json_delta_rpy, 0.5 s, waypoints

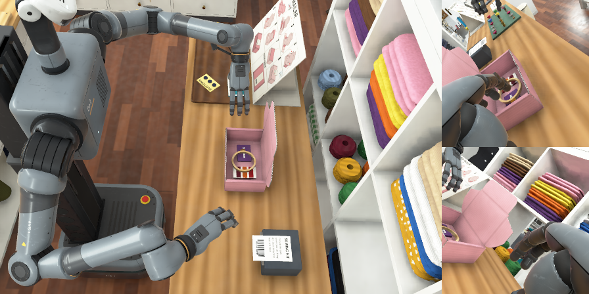R 474 -303 985, 38 33 -86, 65 56 51, 59, tips 17 9 124, 27 85 125, 6 85 124, -16 85 121. L 531 203 947, 1 1 -100, -7 100 1, 96, tips 17 32 110, 31 -124 111, 6 -126 112, -20 -125 109. Base. Camera 439 -703 1991, 4 55 -83, 100 1 5

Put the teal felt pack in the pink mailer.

{"right": {"position": {"x": 0.3, "y": -0.8, "z": -0.4}, "thumb": {"thumb_x": 0.1, "thumb_y": -0.3, "thumb_z": 0.0}, "index": {"index_x": -0.1, "index_y": 0.2, "index_z": 0.0}, "middle": {"middle_x": 0.0, "middle_y": 0.2, "middle_z": 0.0}, "ring": {"ring_x": 0.1, "ring_y": -0.6, "ring_z": 0.0}}, "left": {"position": {"x": -0.9, "y": 128.4, "z": -30.4}, "rotation": {"roll": 0.2, "pitch": 0.6, "yaw": -3.2}, "thumb": {"thumb_x": 0.3, "thumb_y": -8.8, "thumb_z": 6.3}, "index": {"index_x": -1.5, "index_y": 8.7, "index_z": 7.1}, "middle": {"middle_x": 0.0, "middle_y": 9.0, "middle_z": 7.3}, "ring": {"ring_x": 0.5, "ring_y": 9.0, "ring_z": 6.6}}}
